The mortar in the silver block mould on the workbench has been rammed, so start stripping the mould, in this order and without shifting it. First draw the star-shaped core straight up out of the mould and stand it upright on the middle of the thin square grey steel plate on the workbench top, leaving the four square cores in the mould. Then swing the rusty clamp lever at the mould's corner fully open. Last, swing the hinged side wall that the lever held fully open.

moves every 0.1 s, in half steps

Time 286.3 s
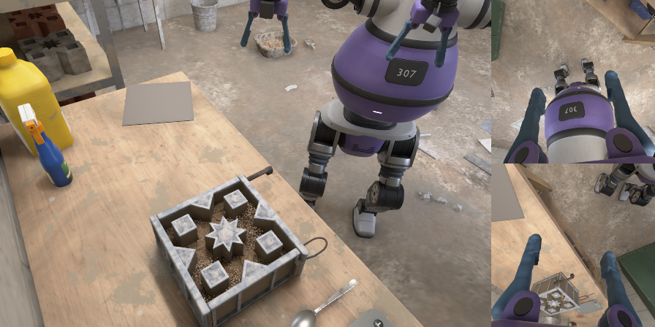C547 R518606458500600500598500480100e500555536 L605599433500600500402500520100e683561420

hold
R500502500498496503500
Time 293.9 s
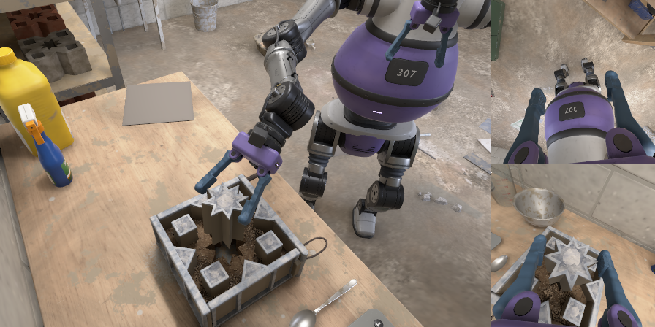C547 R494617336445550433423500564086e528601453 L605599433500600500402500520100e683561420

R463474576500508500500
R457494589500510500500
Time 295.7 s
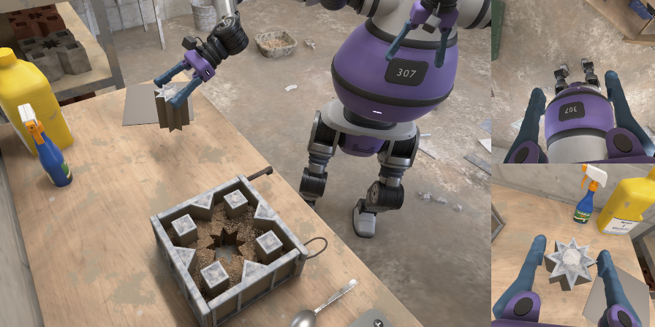C547 R454623427426550455448500586086e491591532 L605599433500600500402500520100e683561420

R461510594500510500500
R461510591502510501500e518444561
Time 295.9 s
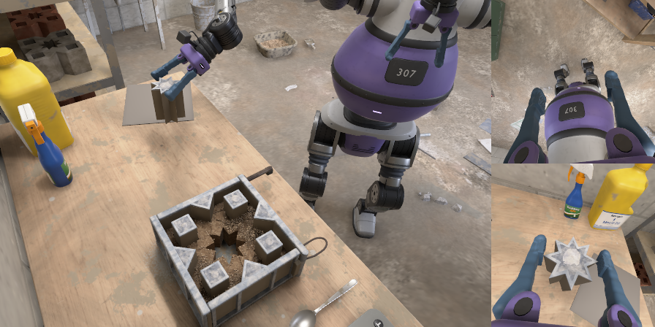C547 R449624437424550457451501587086e493583540 L605599433500600500402500520100e683561420

R460510593502510501500e522450559
R460510593500512500500e523454553
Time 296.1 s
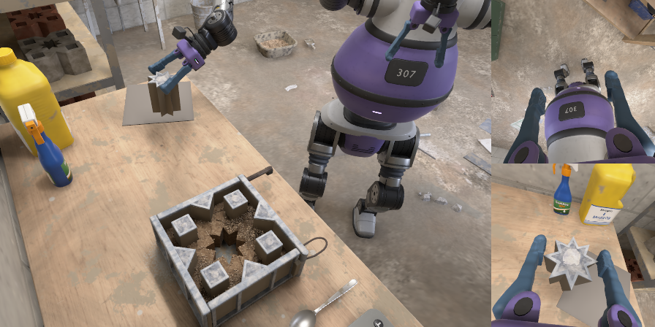C547 R445626447423550460454500589086e495578546 L605599433500600500402500520100e683561420

R461510594500512500500
R463510592501510498500
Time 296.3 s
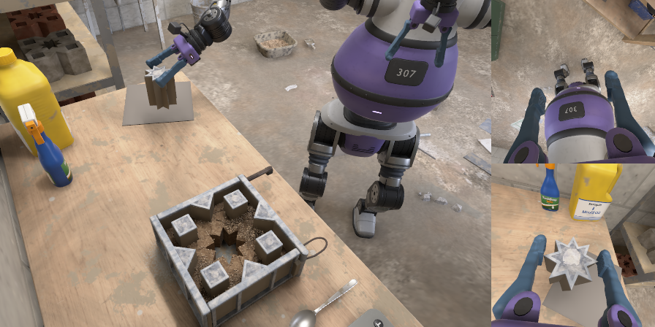C547 R440628457421550464458501591086e498573551 L605599433500600500402500520100e683561420

R462510590503510499500
R464512586502510501500
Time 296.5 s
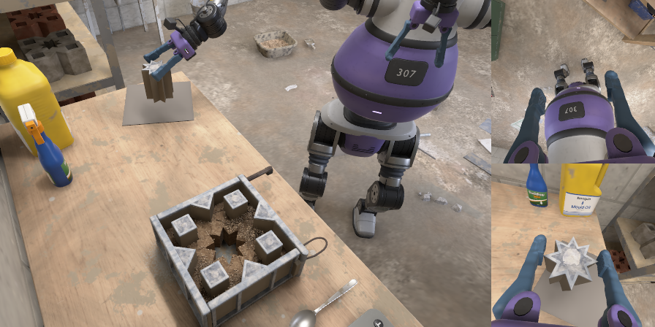C547 R437629465421550466461501592086e501568556 L605599433500600500402500520100e683561420

R474524567500508500500
R485532542
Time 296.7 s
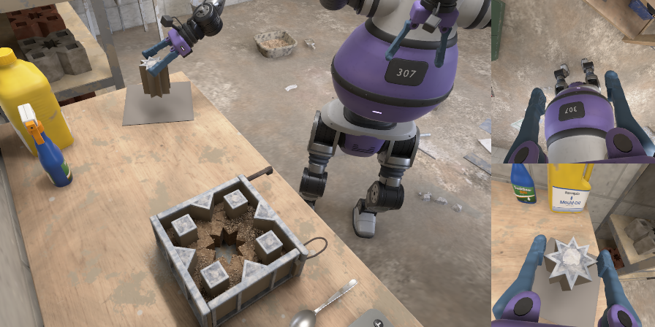C547 R432632475419550469464500593086e503566558 L605599433500600500402500520100e683561420

R494532517
R500524504
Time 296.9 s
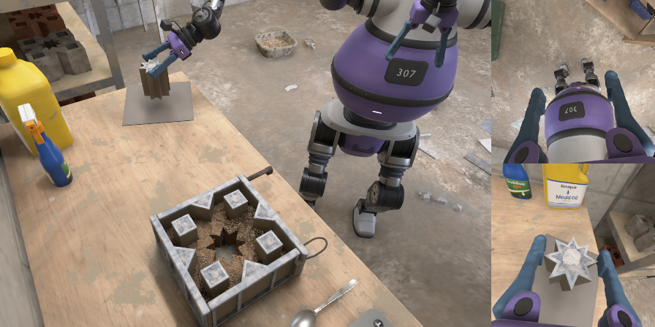C547 R431636477419550469465500594086e503567558 L605599433500600500402500520100e683561420

R504512500
hold
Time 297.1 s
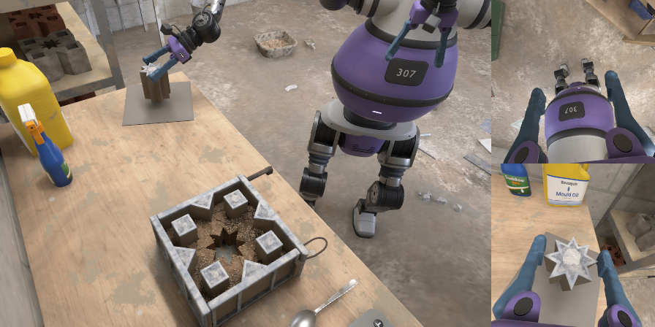C547 R431638477419550469465500594086e502568557 L605599433500600500402500520100e683561420

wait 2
R502494501
hold
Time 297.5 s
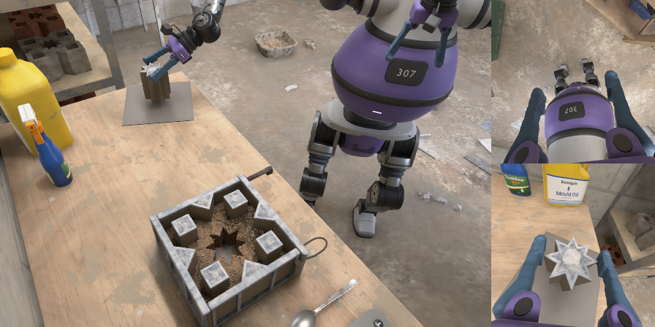C547 R432638477419550469465500594086e502568557 L605599433500600500402500520100e683561420

hold
R503492502
hold
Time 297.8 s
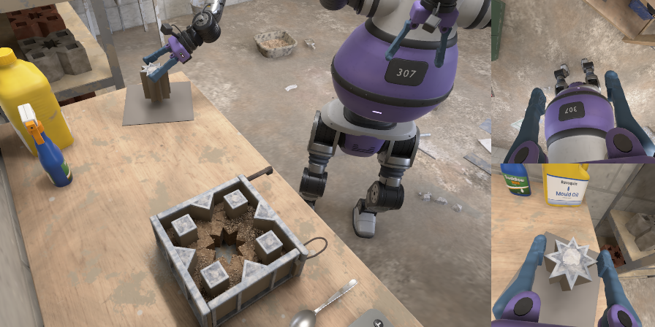C547 R431638477419550469465500594086e502568557 L605599433500600500402500520100e683561420

hold
hold
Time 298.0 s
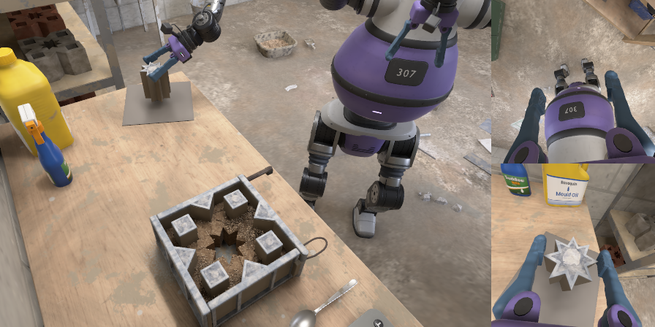C547 R432638477419550469465500594086e502568558 L605599433500600500402500520100e683561420

R500506500
R500516500
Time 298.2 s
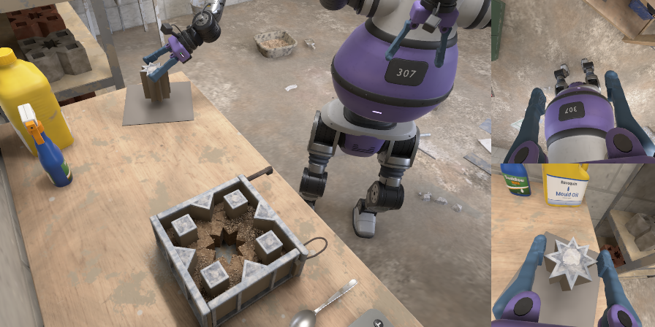C547 R431639477419550469465500594086e502568557 L605599433500600500402500520100e683561420

R500520500
R500516500
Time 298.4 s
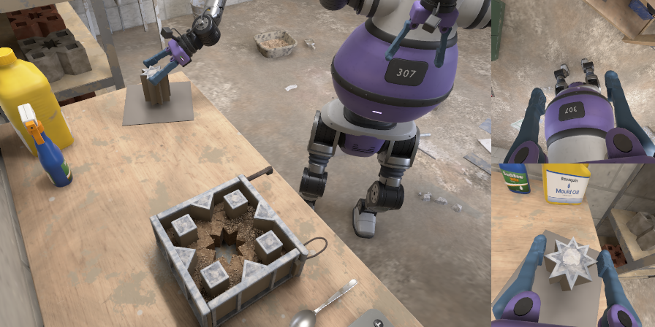C547 R431642477419550469465500594086e501569556 L605599433500600500402500520100e683561420

R502510501
R502506501500502500514
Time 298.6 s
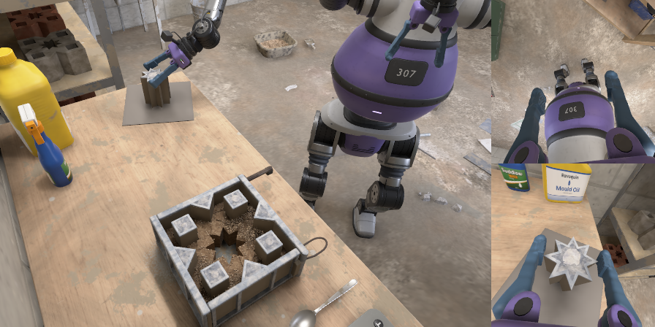C547 R431643477419550469465500594086e501570556 L605599433500600500402500520100e683561420

R502502501
R503500499
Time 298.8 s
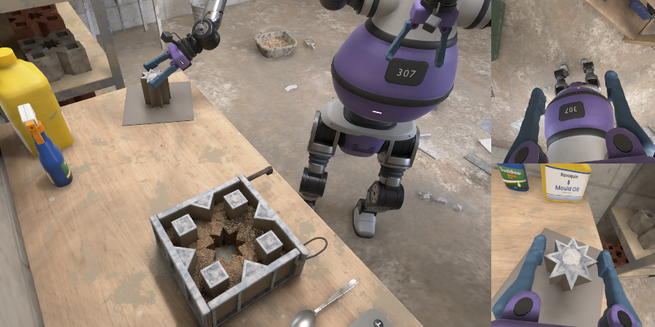C547 R431644477419550470466500594093e500571555 L605599433500600500402500520100e683561420

hold
hold
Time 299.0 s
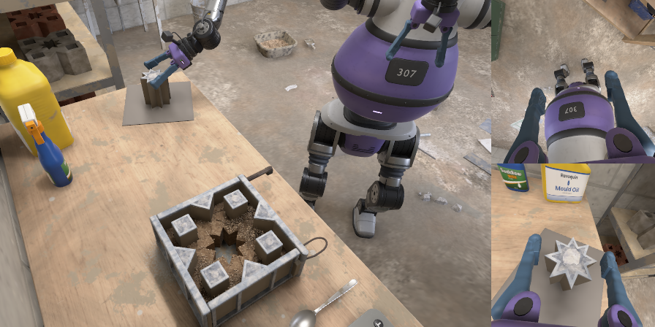C547 R431643477419550470466500594100e500571555 L606599433500600500402500520100e683561420

hold
hold
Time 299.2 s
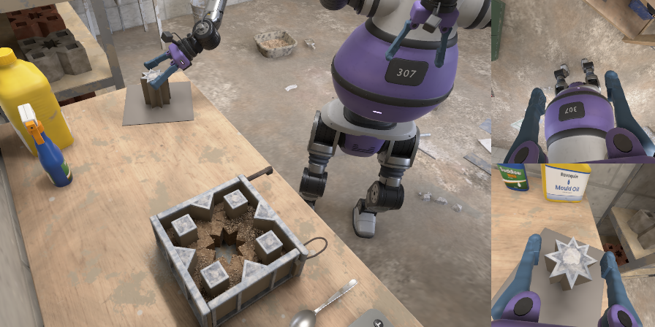C547 R431644477419550470466500594100e500571555 L605599433500600500402500520100e683561420

hold
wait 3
R500502500
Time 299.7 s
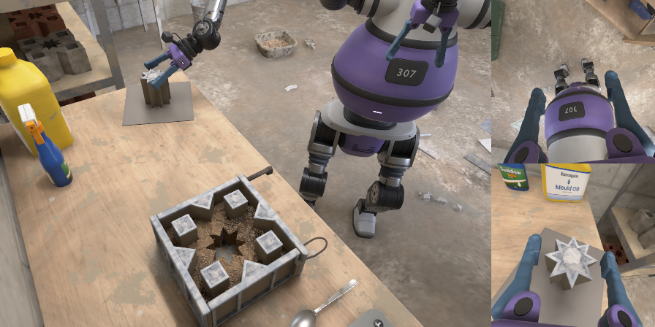C547 R431644477419550470466500594100e500571555 L605599433500600500402500520100e683561420

hold
hold
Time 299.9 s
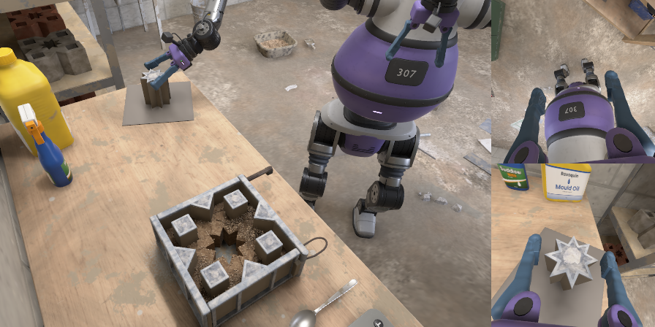C547 R431644477419550470466500594100e500571555 L605599433500600500402500520100e683561420

hold
R500482500e505498510
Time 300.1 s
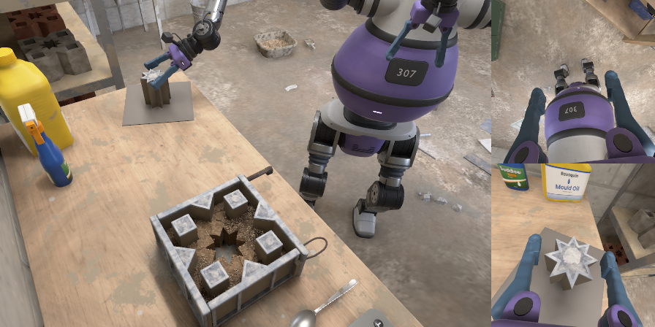C547 R431644477419550470466500594100e500571555 L605599433500600500402500520100e683561420

R501462498
R506444494501498498500
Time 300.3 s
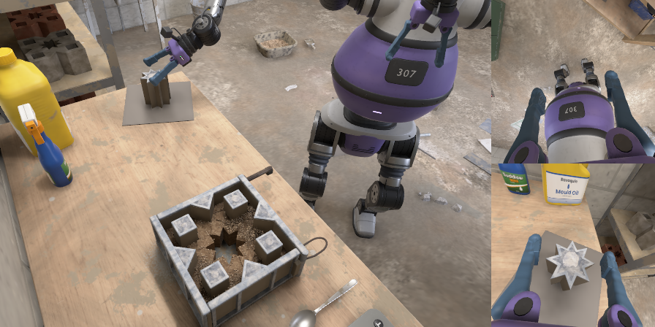C547 R431640477419550470466500594100e501570557 L605599433500600500402500520100e683561420

R515442484502498497460
R539466458505496489460
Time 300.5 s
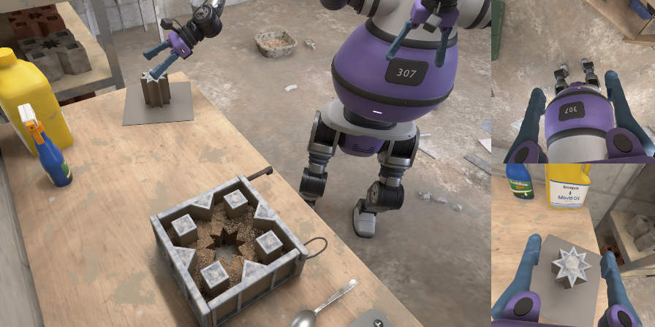C547 R433634475420552470465500594100e503567558 L606599433500600500402500520100e683561420

R559494433507494481460
R569508421510492478460
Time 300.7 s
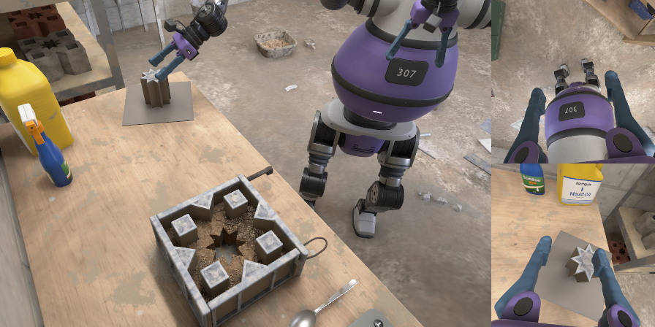C547 R439633468424558469463500593071e501567555 L606599433500600500402500520100e683561420

R572508420510492478460e474538462
R575508420510492478460
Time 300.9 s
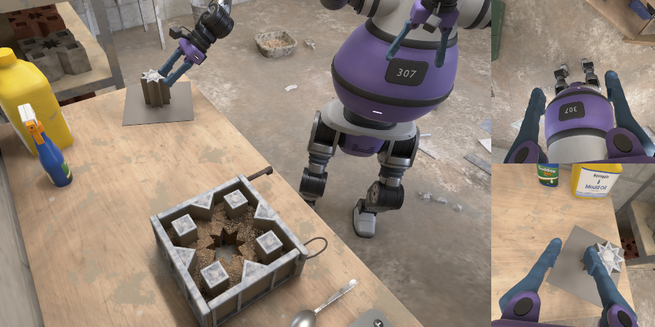C547 R447634460431565470460500592040e498571551 L605599433500600500402500520100e683561420

R574508421510492478460
R572508420511492479500
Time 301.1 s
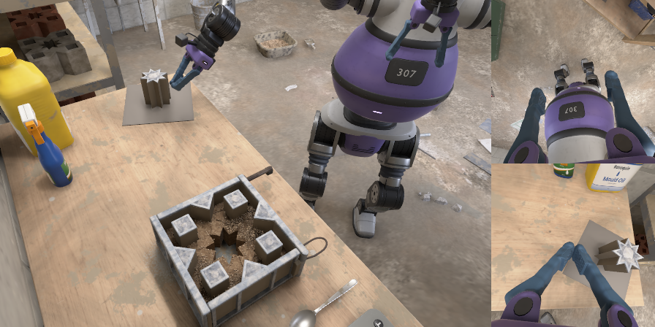C547 R457635449439574471456500590000e495577545 L605599433500600500402500520100e683561420

R572508420511490479500
R571508422511492479500
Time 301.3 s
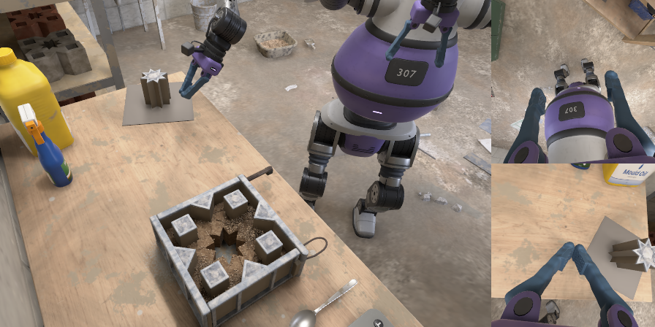C547 R463635442445578471454500589000e493585538 L605599433500600500402500520100e683561420

R571506422511492479500
R572506420511492479500
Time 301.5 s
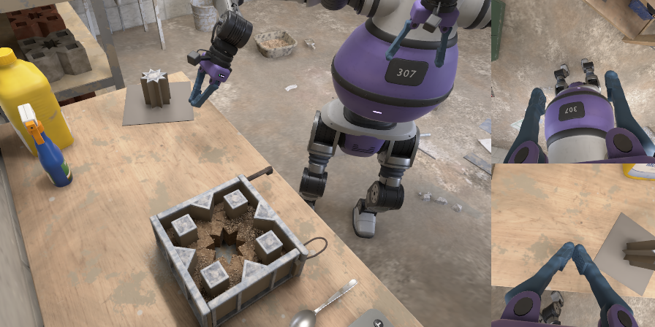C547 R473636431454585474450500587000e491595528 L605599433500600500402500520100e683561420

R574508421513492480500
R574508421513492480500e517550392
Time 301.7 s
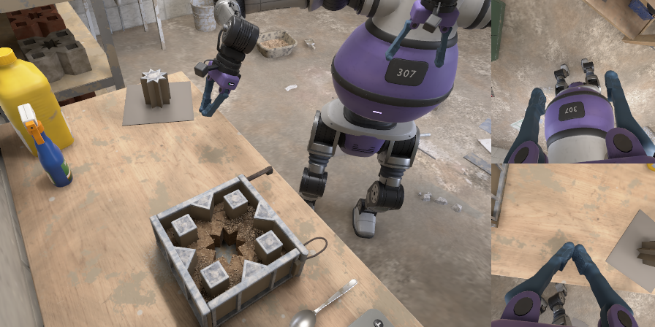C547 R481637423462590477448500585000e492603516 L605599433500600500402500520100e683561420

R574508421513492480500
R573506423512492481500
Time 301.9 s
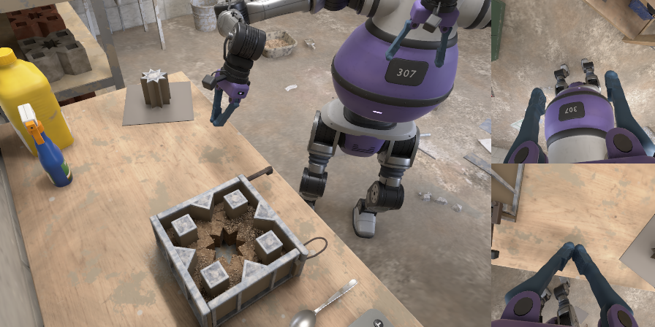C547 R489638414470593481445500584000e495607504 L605599433500600500402500520100e683561420

R574506421512492481500
R573506423513492480500
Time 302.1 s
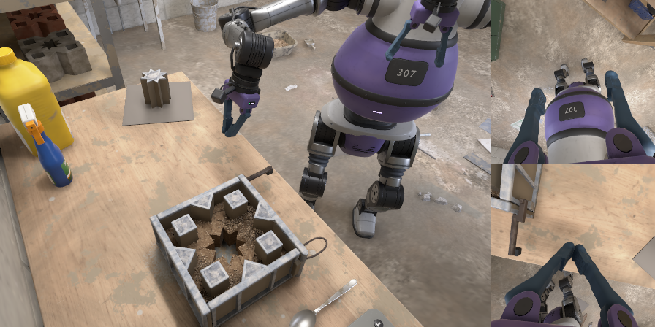C547 R497639405478596485443500582000e499609492 L605599433500600500402500520100e683561420

R573506423515492481500
R573506423513492483500
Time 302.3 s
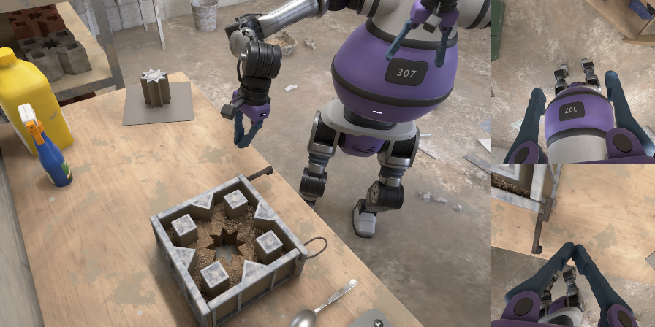C547 R505639397485598490440499580000e504610481 L605599433500600500402500520100e683561420

R573506423514492483500
R565506432511492483500
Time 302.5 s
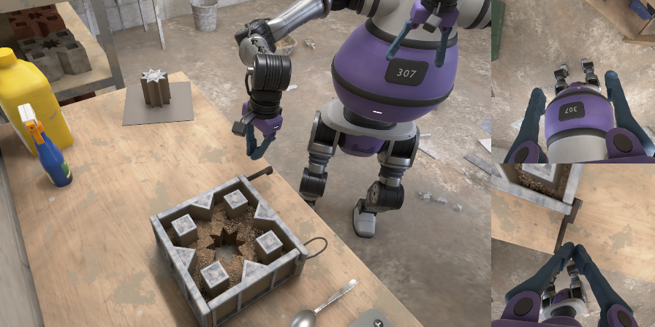C547 R513640388493600495438500578000e512609470 L605599433500600500402500520100e683561420

R555504443510494485500
R540502456506496490500
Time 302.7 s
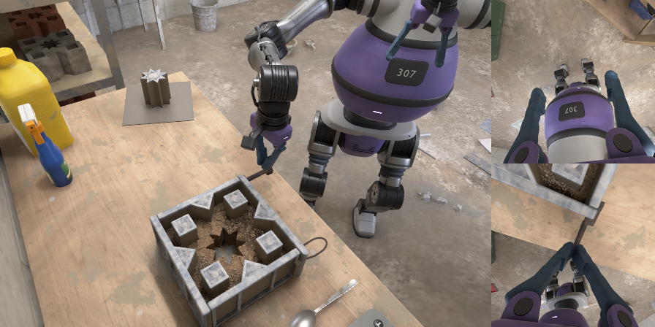C547 R517640384497600498436500577000e519606462 L605599433500600500402500520100e683561420

R527502469503498495500
R512502484501498498500
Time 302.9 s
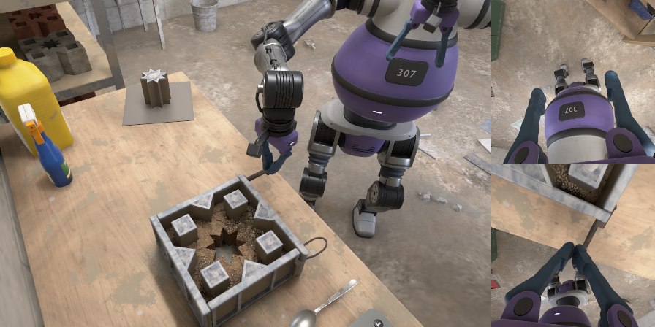C547 R521641380500600500436500576000e523605458 L606599433500600500402500520100e683561420

hold
R500500500500500500500
hold
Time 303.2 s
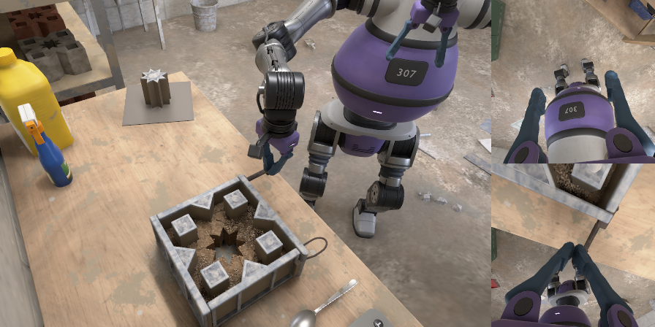C547 R521641379500600500435500576000e524604457 L605599433500600500402500520100e683561420

hold
hold
R500514500
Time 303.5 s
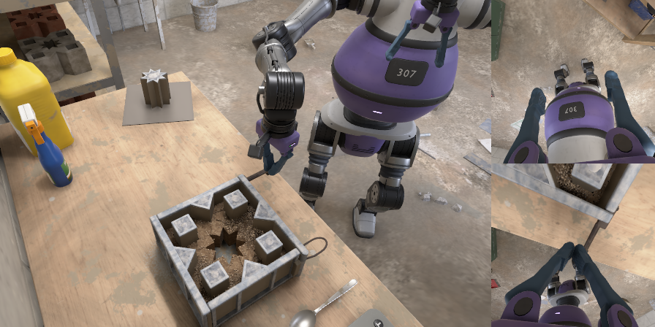C547 R521641379500600500435500576000e524604457 L605599433500600500402500520100e683561420

R500530500
R500542500
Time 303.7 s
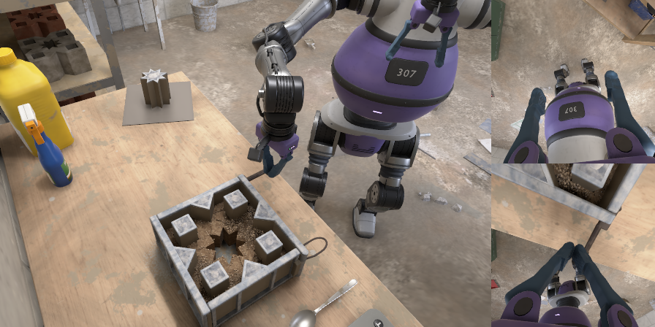C547 R521644379500600500435500576000e524606458 L606599433500600500402500520100e683561420

R500546500
R499542502
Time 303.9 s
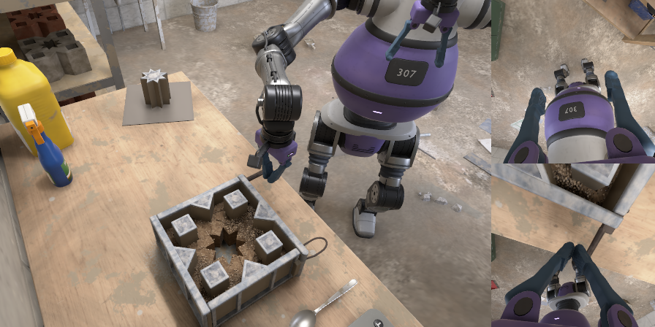C547 R521647379500600500435500576000e524608458 L605599433500600500402500520100e683561420

R497532505
R496518514
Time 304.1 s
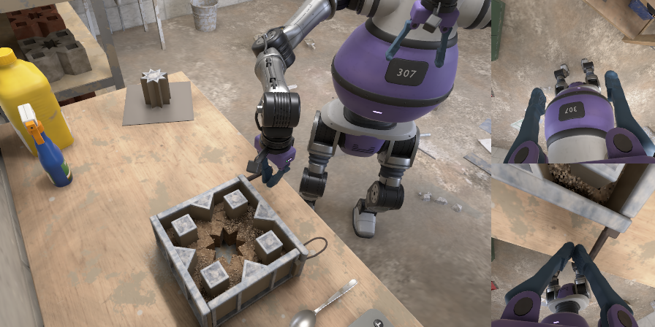C547 R521652380500600500435500576000e524610459 L605599433500600500402500520100e683561420

R494508525
R491502530
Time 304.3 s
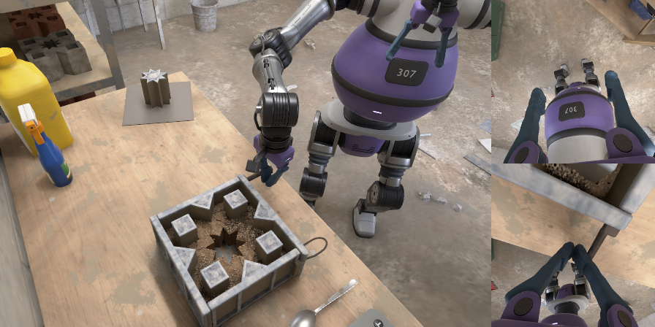C547 R521653382500600500435500576000e521612461 L605599433500600500402500520100e683561420

R487502535
R483502539
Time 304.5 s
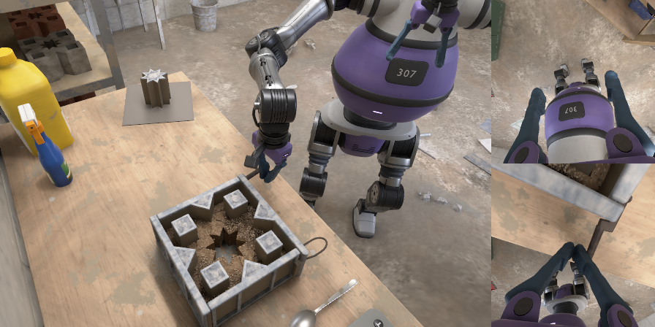C547 R520653385500600499435500576000e519613464 L606599433500600500402500520100e683561420

R475502543
R467502545
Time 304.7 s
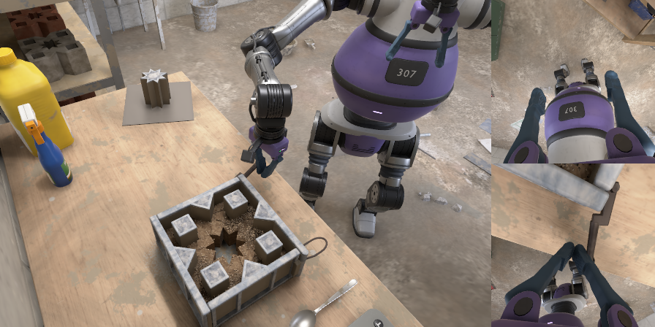C547 R517653389500600499435500576000e515614468 L606599433500600500402500520100e683561420

R459502542
R454502535
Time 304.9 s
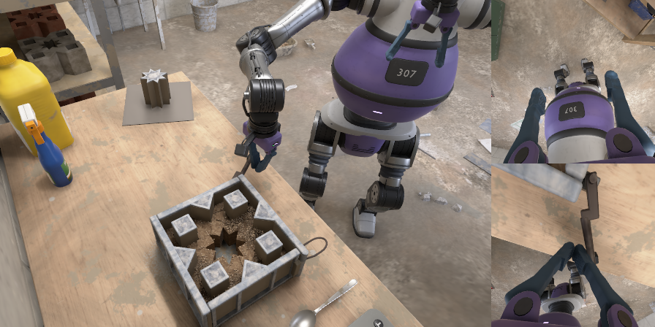C547 R515653393500600499435500576000e512615472 L606599433500600500402500520100e683561420

R452502531
R449502524
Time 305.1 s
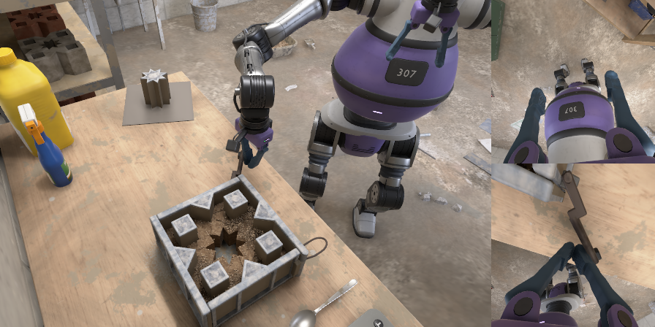C547 R510653396500600499435500576000e510615475 L606599433500600500402500520100e683561420

R446502518
R451500509
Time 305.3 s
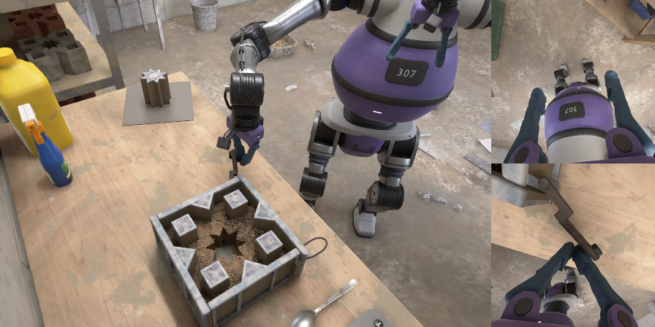C547 R504653398500600500435500576000e508614477 L606599433500600500402500520100e683561420

R456500505
R466500502
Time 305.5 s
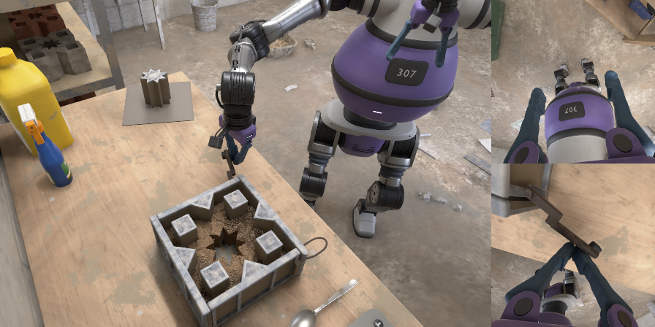C547 R500653399500600500435500576000e508613477 L606599433500600500402500520100e683561420

R474500500
R484500499
